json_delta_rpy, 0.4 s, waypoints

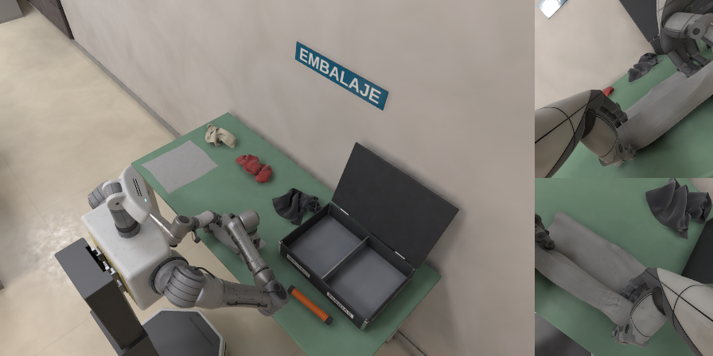R 469 -46 36, -57 -3 -82, 82 4 -57, 47, tips 14 20 134, 25 83 135, 7 82 135, -12 83 131. L 459 145 29, 30 1 -95, -95 -3 -30, 33, tips 14 -24 135, 25 -72 136, 7 -73 136, -11 -64 132. Base. Camera -128 -791 1603, 47 47 -75, 73 -69 2

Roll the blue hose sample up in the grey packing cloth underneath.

{"right": {"position": {"x": 1.2, "y": 0.1, "z": 0.2}, "rotation": {"roll": 0.6, "pitch": -7.8, "yaw": 0.0}, "grip": 0.54, "thumb": {"thumb_x": -0.8, "thumb_y": -4.9, "thumb_z": 0.0}, "index": {"index_x": -0.1, "index_y": 3.1, "index_z": 0.1}, "middle": {"middle_x": 0.3, "middle_y": 5.1, "middle_z": 0.0}, "ring": {"ring_x": 0.0, "ring_y": 4.5, "ring_z": 0.0}}, "left": {"position": {"x": 2.8, "y": 0.3, "z": 2.0}, "rotation": {"roll": -0.6, "pitch": 9.6, "yaw": 0.4}, "grip": 0.17, "thumb": {"thumb_x": 2.0, "thumb_y": -22.0, "thumb_z": -5.0}, "index": {"index_x": -1.1, "index_y": 13.0, "index_z": -4.0}, "middle": {"middle_x": -0.4, "middle_y": 9.6, "middle_z": -3.2}, "ring": {"ring_x": 0.0, "ring_y": 0.1, "ring_z": 0.0}}, "base": {"forward": -0.1, "left": 0.0, "turn_left": 0.0}}
